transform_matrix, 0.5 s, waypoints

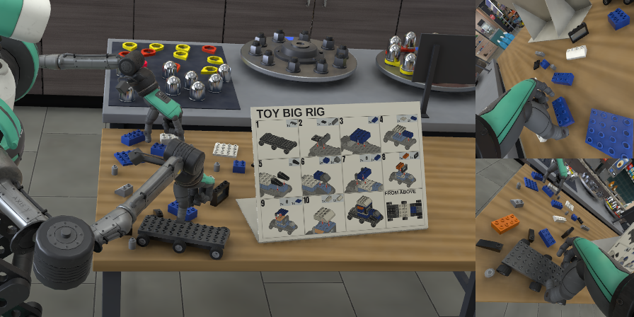R 493 -82 72, 1 0 -100, 31 95 0, 35, tips 15 12 111, 15 81 112, 6 44 74, -10 40 66, -21 39 59. L 473 339 38, 0 -1 -100, -92 40 0, 50, tips 15 -2 124, 15 -91 125, 6 -44 74, -10 -40 66, -22 -39 59. Base. Camera 333 -1534 969, 16 88 -46, 99 -13 8
right matrix: -0.951 0.310 0.009 0.493 0.310 0.951 -0.001 -0.082 -0.009 0.001 -1.000 0.072; gripper: 0.035; thumb: 0.015 0.012 0.111; index: 0.015 0.081 0.112; middle: 0.006 0.044 0.074; ring: -0.010 0.040 0.066; little: -0.021 0.039 0.059
left matrix: -0.403 -0.915 -0.002 0.473 -0.915 0.403 -0.006 0.339 0.007 -0.001 -1.000 0.038; gripper: 0.050; thumb: 0.015 -0.002 0.124; index: 0.015 -0.091 0.125; middle: 0.006 -0.044 0.074; ring: -0.010 -0.040 0.066; little: -0.022 -0.039 0.059
base: 0.000 0.000 0.000

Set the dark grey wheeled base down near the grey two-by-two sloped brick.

right matrix: -0.951 0.309 0.002 0.493 0.309 0.951 0.003 -0.081 -0.001 0.004 -1.000 0.035; middle: 0.007 0.043 0.074; ring: -0.010 0.039 0.066
left matrix: -0.403 -0.915 -0.003 0.473 -0.915 0.403 -0.006 0.339 0.007 0.000 -1.000 0.075; little: -0.021 -0.039 0.060
